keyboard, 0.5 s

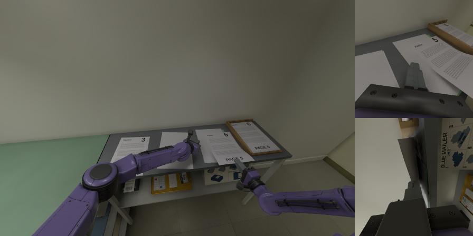R 339 601 393, -22 12 97, 3 99 -12, 2. L 130 578 520, 53 47 70, 80 0 -60, 0. Base. Camera 1510, 0 59 81, 100 0 0

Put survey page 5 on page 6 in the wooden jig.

R> d4 r98 w51 i1 q3 x2
